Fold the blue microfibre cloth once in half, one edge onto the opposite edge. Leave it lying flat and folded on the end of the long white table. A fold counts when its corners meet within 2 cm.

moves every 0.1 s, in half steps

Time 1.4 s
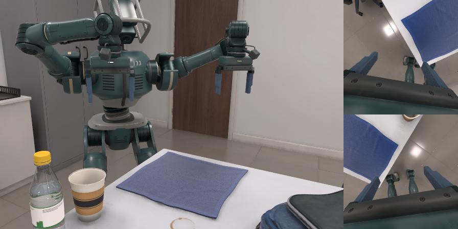C515 R455545457500600501404500471110e387501485 L557546500499600501405500470110e567505572

R500500500500500500491 L500500500500500500491
R506510495499496498500 L482504503499496498500
R513524488495488496483 L456512505495488496478
R518540481491480492500 L429522509492480493500
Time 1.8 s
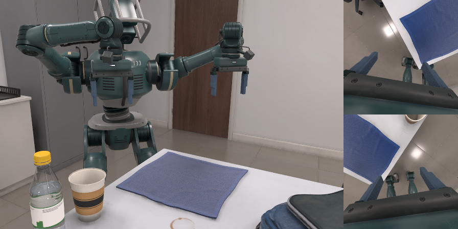C515 R457548455502600498406501465089e387502484 L551547501501600498407501464110e567505573

R520552480487474490483 L414532512488474491466
R521560481487472490500 L407540513488472491500e496488501
R518562484487472490483 L410546513488472491460e490484490
R516564485487472490500 L413552511488472491465e486482478
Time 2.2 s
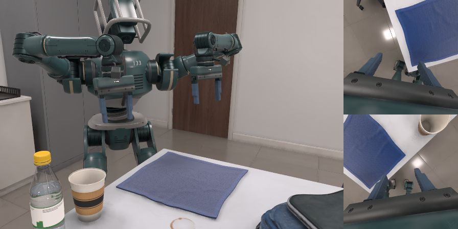C515 R461561451510599491415504447064e385508482 L533556504510599491416504447084e566503573

R513566488487472490484 L416556511488472491462e483482468
R512564489487472490500 L418562512488472491500e476480455
R510566490487470490483 L423570511488472491467e470480445
R508566491487472490500 L427574510490472493500e464482432
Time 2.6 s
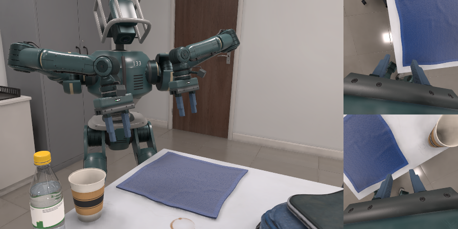C515 R463574449520597484428504430038e381516479 L516569506519597486428504431048e561499564

R510566493489472488493 L433578508490472493482e455484421
R508566494489472488500 L439582509487472492500
R507566492487472490500 L443586508487472492500
R506560495487474490500 L450582507490474493500
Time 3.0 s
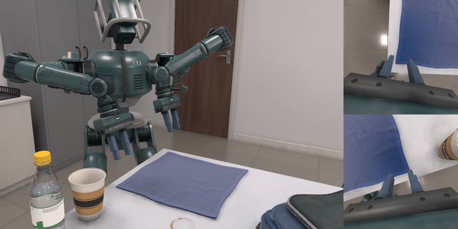C515 R465588447531593481444502417035e377524478 L504586508528594483443502418035e550498546

R506554495490478490500 L461572505491476494500
R503536498494484495500 L475550504492484496500
R502516499 L490522503496492498500
L498504501
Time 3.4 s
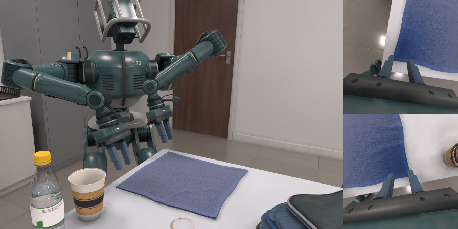C515 R466594447535591480452500412035e376529478 L499595509533593482452500413035e541502534

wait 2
R500500500
R500506500 L500504500
R500528497 L502526496e493510488
R500550497 L502548493
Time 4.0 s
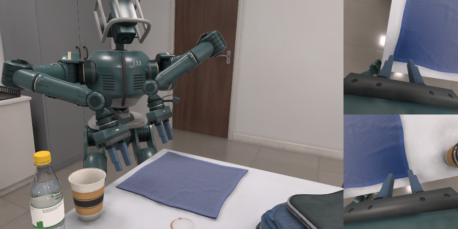C515 R465597447535592480452500412035e376530477 L500597508533593482452500412035e541503533

R500556497 L502556493
R500552500 L502550496
R500542500e504514499 L500542497
R500534500499500498491 L499534498500500500491
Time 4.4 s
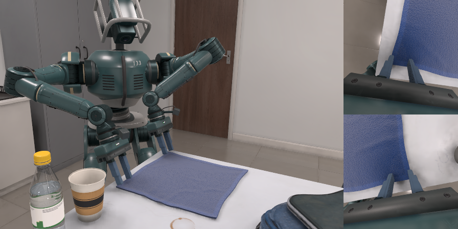C515 R465607447535592481452500412035e377535477 L500607507533593482452500412035e539509528

R502516503 L498518497
R503508508500500500490 L496508495501500502490
R502508506501500502490 L497508492501500502490
R503508508501500502490 L497508492501500502490
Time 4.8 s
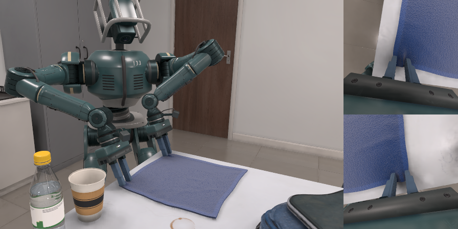C515 R466609447536591480452500412022e378535477 L499609506533593482452500412021e538511527

R502508506501500502491 L498508494502500499491
R503508508501500502492 L498508494502500499492
R502508506501502502495 L498508494503500500495
R503508508501500502495 L498508494501500502500
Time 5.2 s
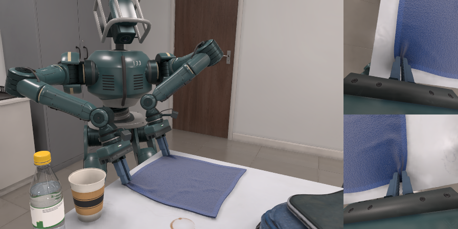C515 R467609449536591480451500413009e378535477 L498609504533592482452500412005e537511526

hold
L499508498
hold
L500508500501500502490
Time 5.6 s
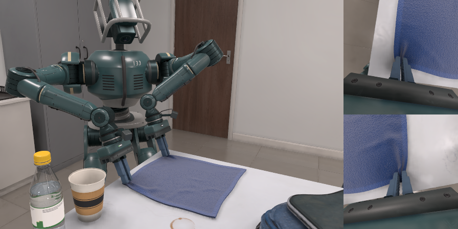C515 R467609449536591480452500412008e379535477 L498609504533592481452500412004e537511526

R500502503501500502500 L500502500
R497482502504500505500 L498480504502500503500
R492454503504500509500 L495454506505500506500
R485420506504500512500 L487422512507500510500e520450540
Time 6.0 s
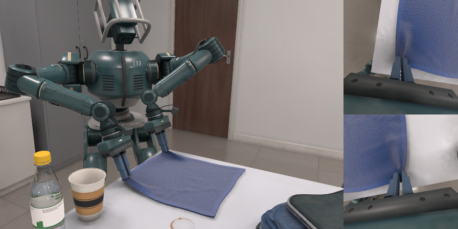C515 R467605450533593482452500412008e379533477 L498604504531594483452500412004e539508529

R477404513506500515500 L483406520507500512500e522444549
R469400516510500517500 L475400527508500514500
R466408518510500517500 L473408528508500514500
R468426517506500515500 L473426528507500510500
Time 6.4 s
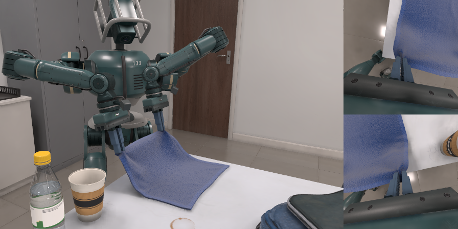C515 R461585453523596488452500412008e377522478 L493585509521597487452499412004e544498539

R472446513504500512500 L480448523506500508500
R484472505 L489474516
L498492507503500500500
hold
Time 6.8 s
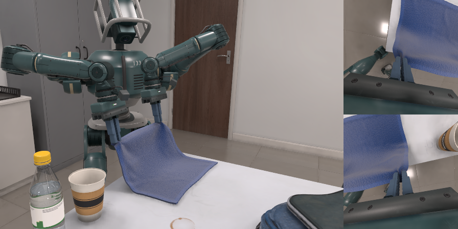C515 R458577455519598490452500412008e376518479 L490577512518598489452499412004e545496542

hold
hold
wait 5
R514494489499504498500 L519496495
R534490482496506495500 L539490485500502497500
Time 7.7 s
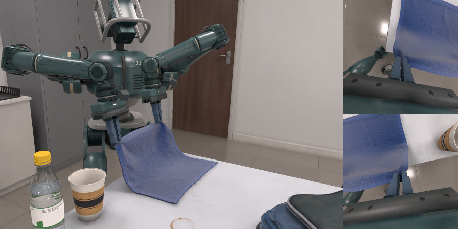C515 R458577455519598490452500412008e377518479 L490577512518598489452499413004e546496543

R558492471493506490500 L565492473
R574500462490506487500e554504495 L579502465499500496500e537514535
R580518457488508484500e556512495 L585518460498500494500
R579536458488508484500 L584534462498500494500
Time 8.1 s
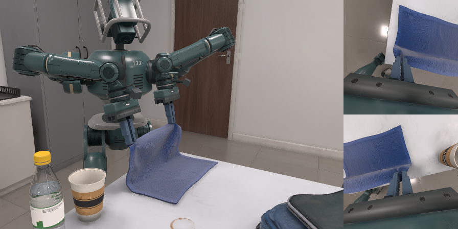C515 R471576450525596486449501414008e387519478 L503576506519597488451499413004e554499550

R573552460491508484500 L578554464500500493500
R565564460492506486500 L571566464
R559572462490506487500 L563572467499500496500
R555572466490506490500 L558572471498500497500e525560496
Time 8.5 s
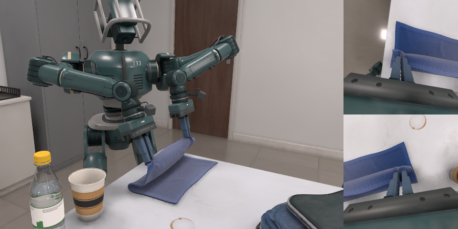C515 R486589441534591478445501417008e398528477 L519588497522597487451500413004e559507550

R550564470491504492500 L553566475499500496500
R544554472494504492500 L549556475499500496500
R538542474 L545542476
R536530478496502498514 L540530480499500498518e511528504
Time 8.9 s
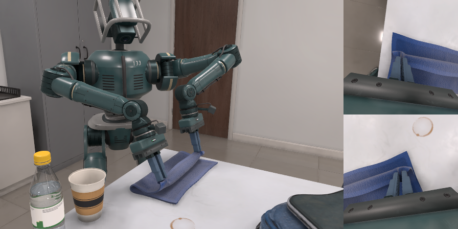C515 R496600436538589474443501418008e407536478 L528599492524596486451500413004e562515549

R524516485 L527518489e509522506
L513508498
hold
hold
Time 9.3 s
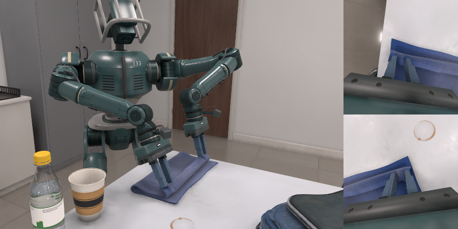C515 R499602434538588473442500418022e411538480 L532602491524596486451500413022e563518550

hold
hold
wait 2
R504510499 L502510499
R508516497 L506516495
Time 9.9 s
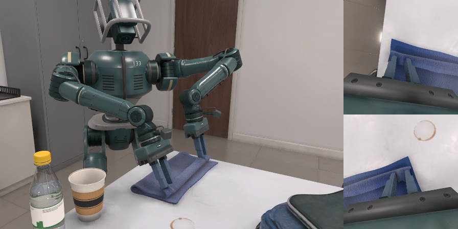C515 R499603434538588473442500418022e412538480 L532603491524596486451500413022e563518550

R517516492 L516514491
R523506487 L523506487
R528498487 L529498485
R526490485 L528490487
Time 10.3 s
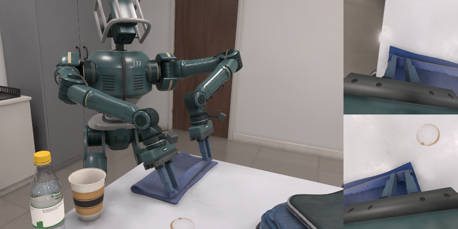C515 R504604431538588473442500418022e418541482 L537604488524596486451500413022e563520550

R516468491 L516470491
R500448500501500502519 L500448500500500500519
R474426512505500506500 L480428510
R454418525511500514534 L468418517500500500538
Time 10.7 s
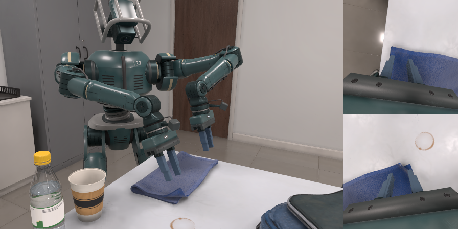C515 R502592432535590475442500418040e419536482 L536592488524596486451500413036e564516553

R442414529513500520500 L461414522
R446420531513500520500 L463418523e488456511
R465448519510500513500 L476448515e489466506
R484480509 Le494488499
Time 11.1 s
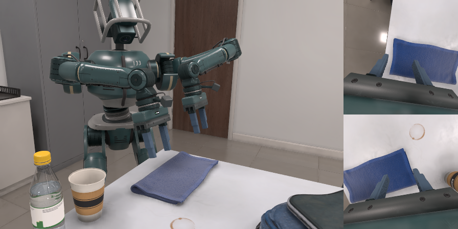C515 R493579437526595482442500418061e413525481 L529578492524596486451500413060e562508556

L500502500
hold
hold
hold
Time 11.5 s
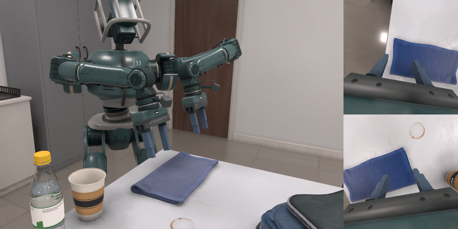C515 R493579437525595482442500418061e412525481 L529579492524596486451500413060e562508556

hold
hold
hold
hold
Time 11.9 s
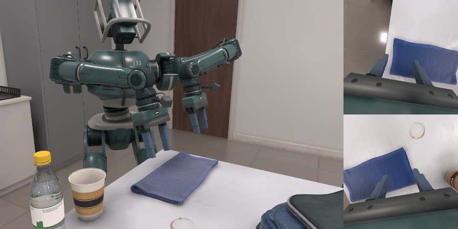C515 R493579437525595482442500418061e412525481 L529579492524596486451500413060e562509556

hold
hold
hold
hold
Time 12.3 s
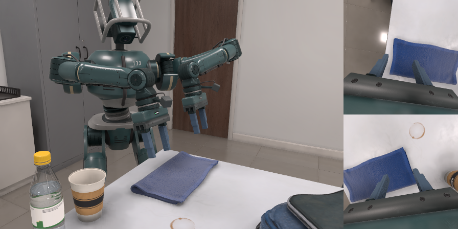C515 R493579437525595482442500418061e412525481 L529579492524596486451500413060e562509556

done
